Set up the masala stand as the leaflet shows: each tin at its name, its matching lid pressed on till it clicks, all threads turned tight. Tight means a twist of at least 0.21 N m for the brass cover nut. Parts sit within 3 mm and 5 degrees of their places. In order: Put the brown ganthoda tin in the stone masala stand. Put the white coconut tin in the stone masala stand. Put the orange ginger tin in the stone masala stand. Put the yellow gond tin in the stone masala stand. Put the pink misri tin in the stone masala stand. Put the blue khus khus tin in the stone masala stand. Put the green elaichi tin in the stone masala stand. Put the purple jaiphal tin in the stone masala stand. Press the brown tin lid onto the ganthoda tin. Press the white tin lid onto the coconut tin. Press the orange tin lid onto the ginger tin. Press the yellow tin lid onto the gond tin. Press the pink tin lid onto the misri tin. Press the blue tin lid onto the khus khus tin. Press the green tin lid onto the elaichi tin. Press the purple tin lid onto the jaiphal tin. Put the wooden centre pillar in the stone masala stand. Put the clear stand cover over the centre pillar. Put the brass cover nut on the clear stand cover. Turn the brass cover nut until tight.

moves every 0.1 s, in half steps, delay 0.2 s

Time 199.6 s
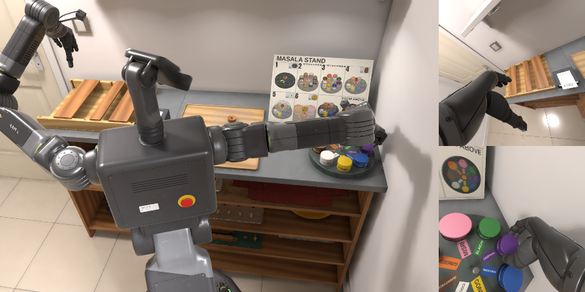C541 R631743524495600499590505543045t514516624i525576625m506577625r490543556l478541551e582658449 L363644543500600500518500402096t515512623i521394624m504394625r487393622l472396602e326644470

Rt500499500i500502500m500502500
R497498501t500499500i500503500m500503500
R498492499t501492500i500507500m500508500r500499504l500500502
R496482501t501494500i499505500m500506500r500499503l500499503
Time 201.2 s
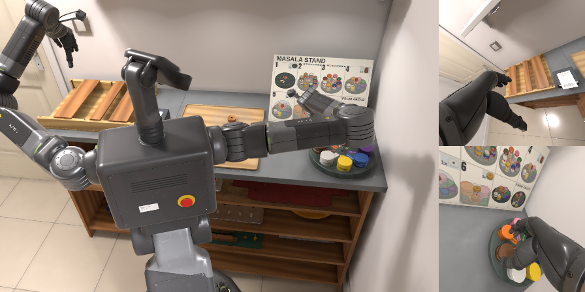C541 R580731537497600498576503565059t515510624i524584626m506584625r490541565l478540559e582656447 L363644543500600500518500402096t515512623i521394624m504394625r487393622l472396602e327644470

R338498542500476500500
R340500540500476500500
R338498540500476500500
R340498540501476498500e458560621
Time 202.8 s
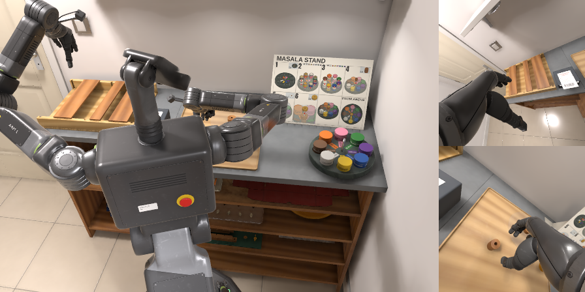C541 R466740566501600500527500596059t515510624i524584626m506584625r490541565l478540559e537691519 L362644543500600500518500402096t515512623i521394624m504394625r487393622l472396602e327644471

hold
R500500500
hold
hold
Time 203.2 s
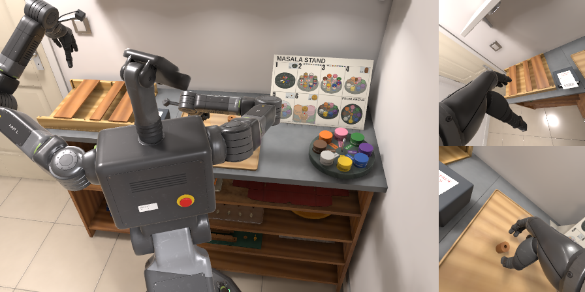C541 R462744567500600500525500597059t515510624i524584626m506584625r490541565l478540559e532693520 L362644543500600500518500402096t515512623i521394624m504394625r487393622l472396602e327644470

hold
hold
R506498496
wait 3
R503504499t500502500i500499500m500498500
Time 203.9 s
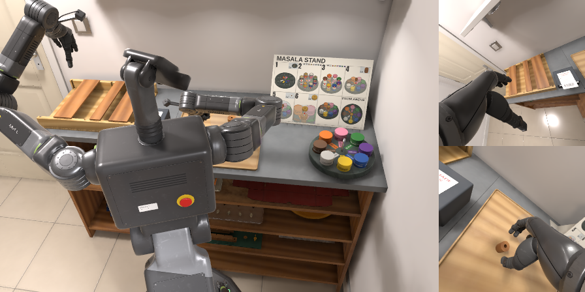C541 R462744566500600500525500597059t515510624i524584626m506584625r490541565l478540559e532693520 L362644543500600500518500402096t515512623i521394624m504394625r487393622l472396602e327644470

R503512499t500505500i500496500m500495500
R503528499m500495500
R501538498t500505500i500496500m500495500
R501536496t500504500i500495500m500496500
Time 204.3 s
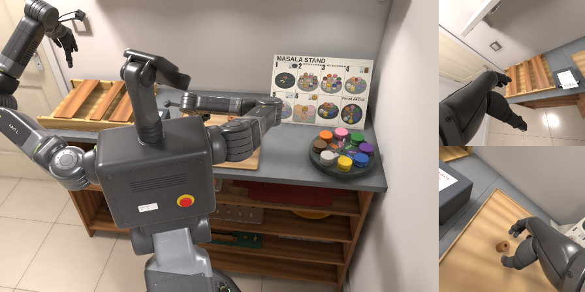C541 R462745566500600500525500597053t515513624i524581626m506580625r490541565l478540559e533694520 L362644543500600500518500402096t515512623i521394624m504394625r487393622l472396602e327644471

R501524498t500508499i499496499m500496499
Rt500501500i500498500m500499500
R501502498
Rt500498500
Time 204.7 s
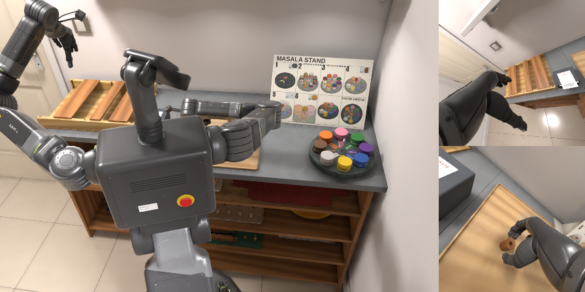C541 R462751566500600500525500597041t515520624i523576625m506575625r490541565l478540559e532697519 L362644543500600500518500402096t515512623i521394624m504394625r487393622l472396602e327644471

hold
hold
Rt500505500i500493500m500494500
Rt500511501i500488500m500489500
Rt500511501i500488500m500489500
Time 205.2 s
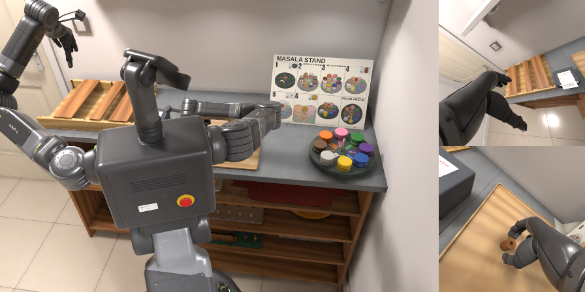C541 R462752566500600500525500597041t515519624i524575626m506574625r490541565l478540559e532697519 L362644543500600500518500402096t515512623i521394624m504394625r487393622l472396602e327644471

Rt500504500m500495500
Rt500502500
Rt501508498i499495499m500498499
Rt501515495i499493497m500494497r500500497l500500498
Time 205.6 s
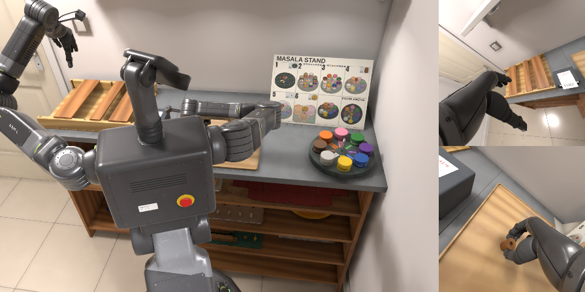C541 R462752566500600500525500597023t515526625i524564626m506565625r490541565l478540559e532697519 L362644543500600500518500402096t515512623i521394624m504394625r487393622l472396602e327644471

Rt502517495i499492497m500493497l501500497
R505496498t502512496m500496498r500500497
R510490495t502512497i498490498m499495499r500500497l501501498
R530474491t502510498i498491498m499496499l500500498
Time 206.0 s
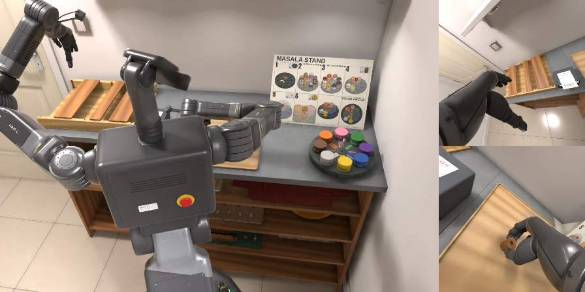C541 R462752566500600500525500597019t515530624i524564626m507563624r490541563l479540557e532697519 L362644543500600500518500402096t515512623i521394624m504394625r487393622l472396602e327644470

R561452483t502511498r500500497l500500498e557468482
R598426474t502511498i499492498l500500498e593450464
R626404465t502509498i499493498m500498500r500501497l500501498e617434443
R647396460i499494498l500501498e630428418
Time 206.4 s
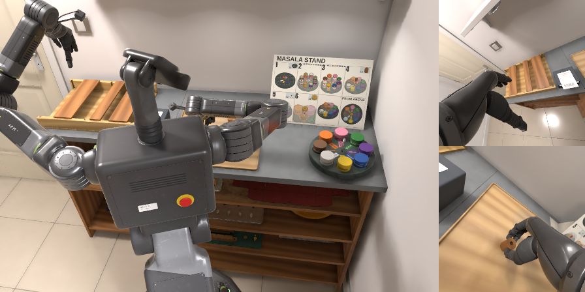C541 R470746564500600500525500597019t515529624i524564626m506562625r490540560l479540554e537695517 L362644543500600500518500402096t515512623i521394624m504394625r487393622l472396602e327644470

R655402456t501508498l500501498e629426396
R659422455t501507498m500499499r499501499e619430376
R659446455t501505499i499495499r499501500
R657470456r500501501l500500501
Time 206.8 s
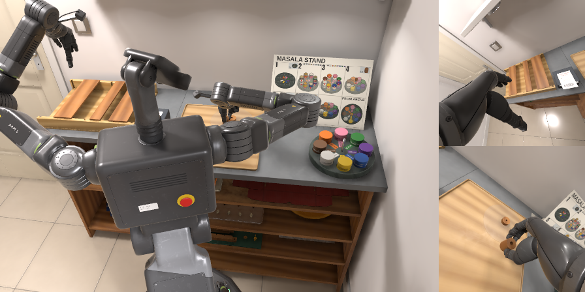C541 R497728557500600501525499597020t515529625i524564626m506562625r490541557l478541552e561682503 L362644543500600500518500402096t515512623i521394624m504394625r487393622l472396602e326643470

R657488456t501507498i499494498
R657494456t501508498
R659498455
R657498456t502510497i499493498m500498499r500500499e516446362
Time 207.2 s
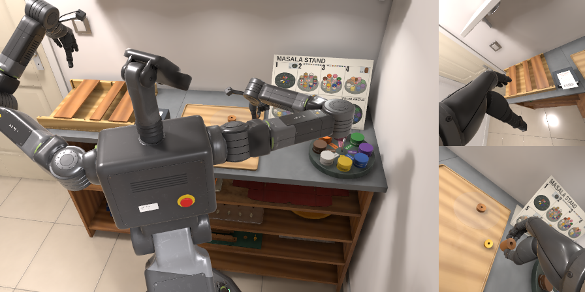C541 R527723549500600500525500597020t515528624i524564626m506563625r490542558l478541552e578670475 L362644543500600500518500402096t515512623i521394624m504394625r487393622l472396602e327644471

R657498456t502512497i499492498m500497499l500500499
R654496458t502512497m500496499r499500498
R654498458t502513497i498491498
R653496460r500501499
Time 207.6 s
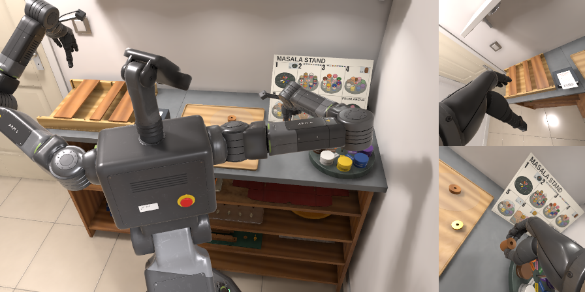C541 R557723541500600500525500597019t515529624i524564626m506562624r490542557l478541552e582659449 L363644543500600500518500402096t515512623i521394624m504394625r487393622l472396602e326643470

R654498458t502512497e489482452
R645498461t502510498i499492498m500497499l501501499e493498466
R631502464t502508498i499493498m500498499e497512478
R609506472
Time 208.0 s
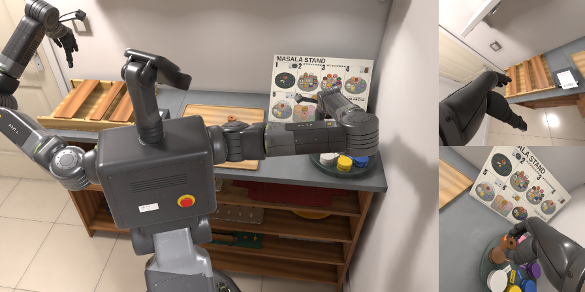C541 R587723533500600500525500597019t515529624i524564626m506562625r490543556l478541551e580652435 L363644543500600500518500402096t515512623i521394624m504394625r487393622l472396602e326643470

R582512477t501507498i499494498m500499499l500500501
R551512486t501506499r500499501l500499501
R526508492
R510502497t502509498i499493498
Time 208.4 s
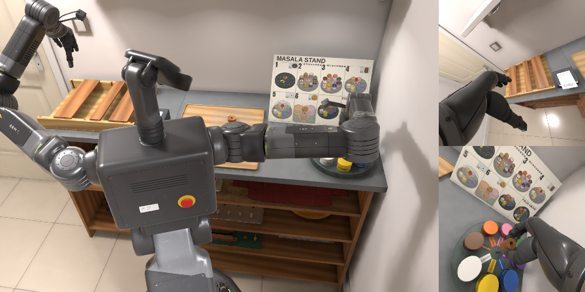C541 R607725528500600500525500597020t515528624i524564626m506562624r490543556l478542551e580655432 L363644542500600500518500402096t515512623i521394624m504394625r487393622l472396602e327644471

Rt502511497m500498500
R497498501r499501499
Rt502510498
hold
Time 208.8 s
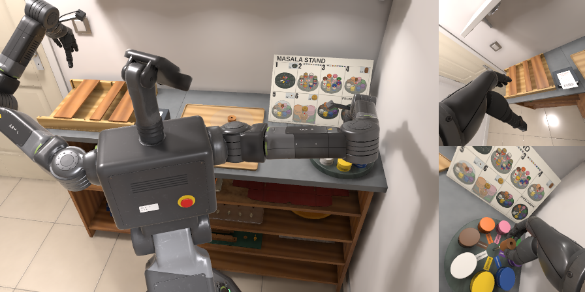C541 R610726527500600500525500597019t515529624i524564626m506562625r490543557l478541552e580656433 L362644542500600500518500402096t515512623i521394624m504394625r487393622l472396602e327644470

hold
Rt502508498l500501499
Rt501507498i499494498m500499499
R495498502t501506499r500500501l501500501
Rm501500500r500499501
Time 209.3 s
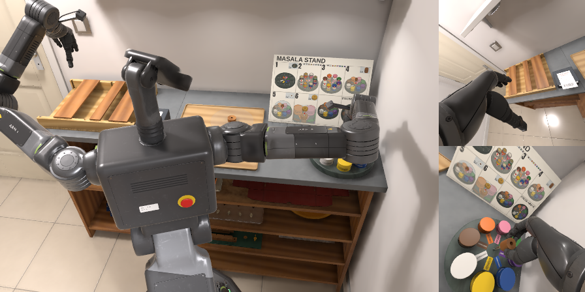C541 R610726527500600500525500597019t515529625i524564626m506562625r489543556l478542551e580656433 L363644542500600500518500402096t515512623i521394624m504394625r487393622l472396602e327644470

Rt502509498i498493498m500499500
R497496501t502511497
Rt502510497m500498499r500501499l500500499
Rt502509498
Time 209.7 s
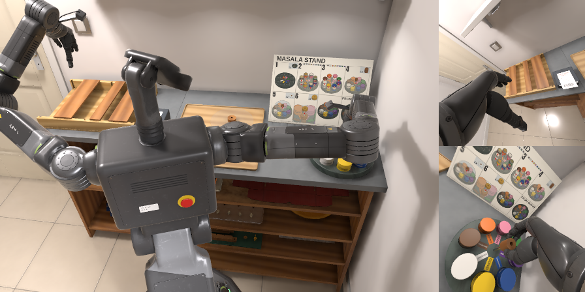C541 R609726527500600500525500597020t515528625i524564625m506563625r490542557l478541552e580656433 L363644542500600500518500402096t515512623i521394624m504394625r487393622l472396602e327644470

Rt502509498
Rt502511497i499492498m500497499r500500499
Rt501511497
hold
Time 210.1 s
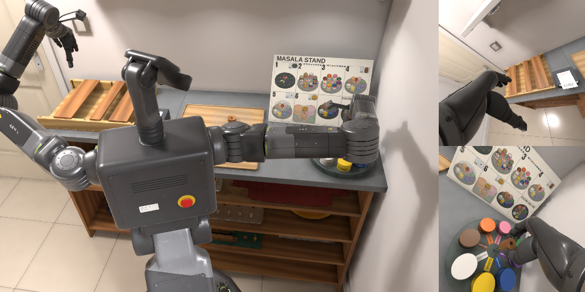C541 R609726527500600500525500597020t515528624i523564626m506562624r490543556l478541551e580656433 L363644542500600500518500402096t515512623i521394624m504394625r487393622l472396602e327644471

Rt501507498i499493498m500499500
hold
Rr500500501
Rt501508498
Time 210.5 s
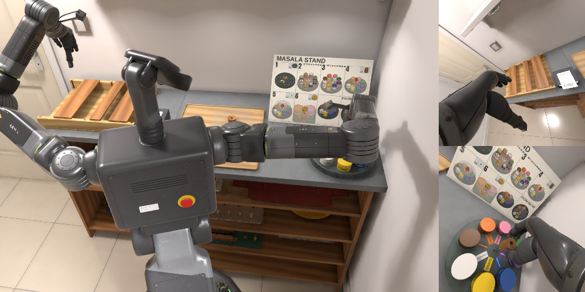C541 R609726527500600500525500597020t515528624i524564626m506562625r490543556l478541551e580656433 L363644542500600500518500402096t515512623i521394624m504394625r487393622l472396602e327644471

R498502499502500501500t502509498
R499506497m500498499r500500499
R499508497502500501500i499493498
R498508499
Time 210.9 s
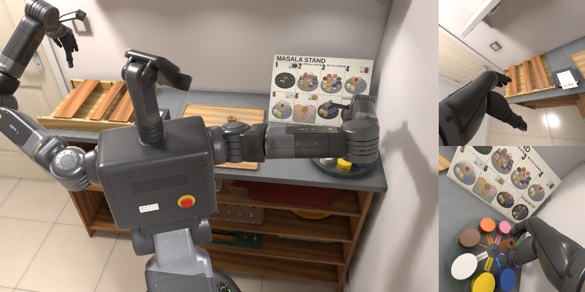C541 R609726527500600501525499597020t515528624i524564626m506562625r490543557l478541551e580656433 L363644543500600500518500402096t515512623i521394624m504394625r487393622l472396602e327644471

R497510501
R497512501
R497514501
R497512501
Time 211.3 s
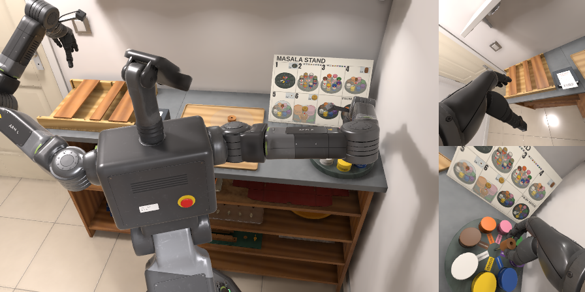C541 R609728527499600501525499597020t515528624i524564626m506562624r490543556l478541551e580657433 L363644542500600500518500402096t515512623i521394624m504394625r487393622l472396602e327644470

R498508499
hold
hold
hold
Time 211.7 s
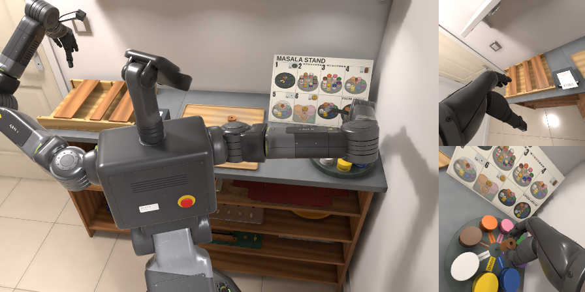C541 R609731527499600501525499597020t515528624i524564626m506562624r490543556l478541551e581657433 L363644543500600500518500402096t515512623i521394624m504394625r487393622l472396602e327644470

R497504501
R497512501
R497534501
R498554499
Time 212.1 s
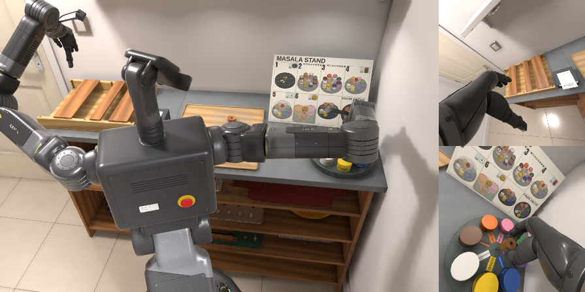C541 R609732527500600501525499597020t515528624i524564626m506562624r490543556l478541551e581658434 L363644542500600500518500402096t515512623i521394624m504394625r487393622l472396602e327644470

R497560501
R498552499t501511498i499492498
R497534501t501513497i498491497m500497499
R498518499
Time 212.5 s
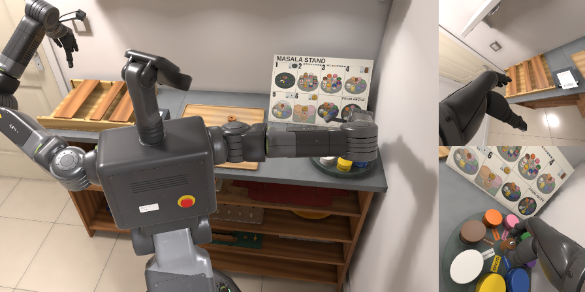C541 R609741527499600501525499597020t515528624i524564626m506562624r490543556l478541551e581659436 L363644543500600500518500402096t515512623i521394624m504394625r487393622l472396602e327644471

Rt502511497
Rt502508498i499493498m500498500
Rm500499500
hold
